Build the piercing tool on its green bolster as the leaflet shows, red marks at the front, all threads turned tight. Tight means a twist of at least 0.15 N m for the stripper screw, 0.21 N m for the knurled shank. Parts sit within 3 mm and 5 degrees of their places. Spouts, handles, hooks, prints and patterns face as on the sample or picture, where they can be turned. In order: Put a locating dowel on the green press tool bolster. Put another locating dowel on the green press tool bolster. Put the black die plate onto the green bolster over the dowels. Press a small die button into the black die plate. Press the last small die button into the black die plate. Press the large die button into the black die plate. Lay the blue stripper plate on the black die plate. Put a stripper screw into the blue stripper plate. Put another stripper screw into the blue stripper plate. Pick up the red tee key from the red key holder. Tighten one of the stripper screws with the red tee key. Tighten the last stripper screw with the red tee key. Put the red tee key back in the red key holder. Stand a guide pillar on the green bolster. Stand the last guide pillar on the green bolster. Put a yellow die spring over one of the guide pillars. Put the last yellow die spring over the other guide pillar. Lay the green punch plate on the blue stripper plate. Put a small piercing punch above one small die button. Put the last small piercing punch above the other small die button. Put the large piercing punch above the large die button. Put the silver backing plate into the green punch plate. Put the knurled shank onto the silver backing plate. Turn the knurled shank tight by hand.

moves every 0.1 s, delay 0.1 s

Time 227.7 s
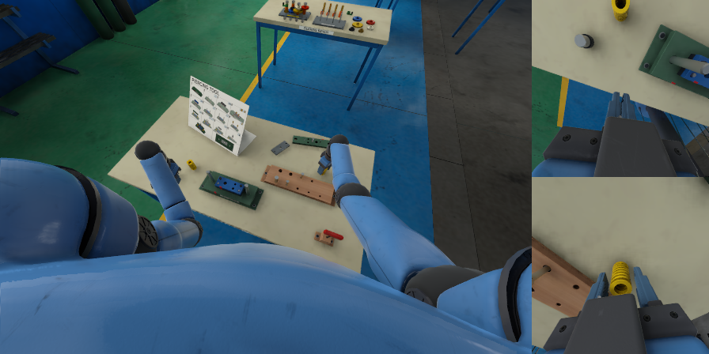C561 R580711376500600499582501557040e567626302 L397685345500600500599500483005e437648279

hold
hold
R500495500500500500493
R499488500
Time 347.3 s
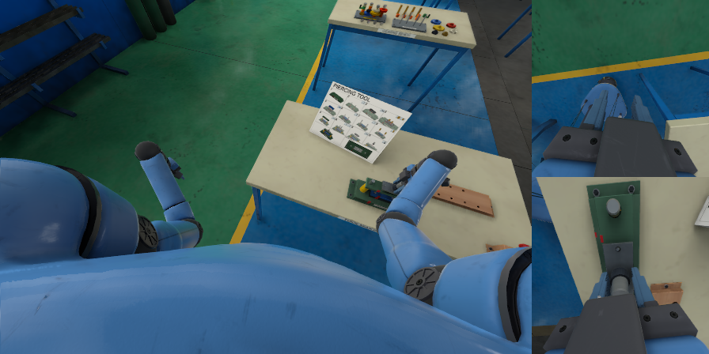C561 R651686338499600500516500599040e596632281 L397685344500600500565500576044e437648278

R500499500500445499481
R500499500500465500500
hold
hold
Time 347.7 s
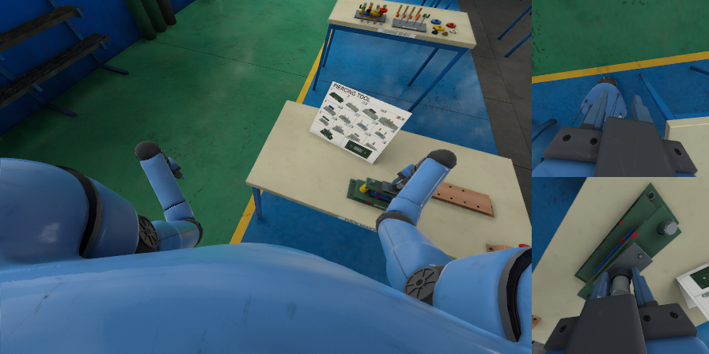C561 R651686338500600500445500583040e596632281 L397685344500600500565500576044e437648278

R500500500500505500500
R500500499500525500500
R500500499500547500500
R500500499500557500500
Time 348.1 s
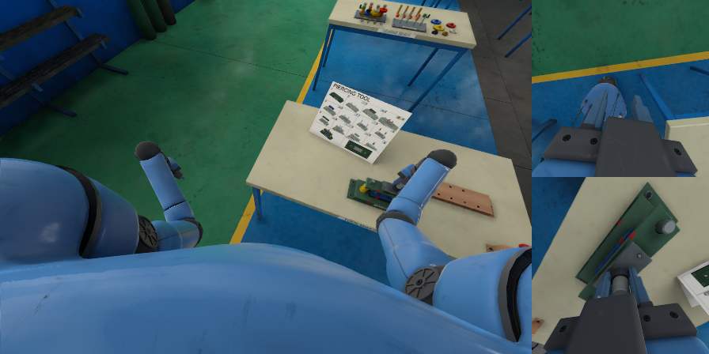C561 R651686338500600500458500591031e596632281 L397685344500600500565500576044e437648278

R500500500500559500500
R500500500500559500500
R500500500500559500500
R500500500500559501500
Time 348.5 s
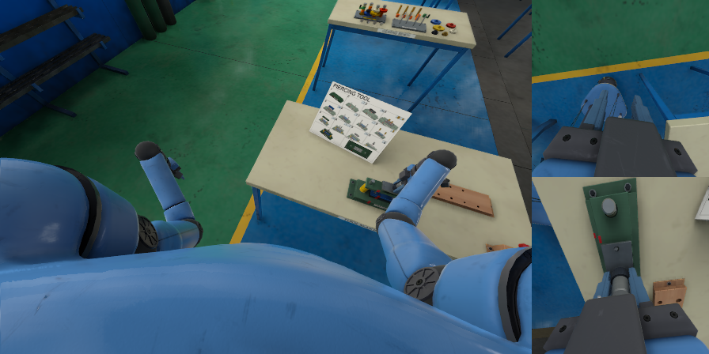C561 R651686338500600500542500591031e596632281 L397685345500600500565500576044e437648279

R500500501501559501500
R500500501501559500500
R500500501501559500500
R500500502501559500500
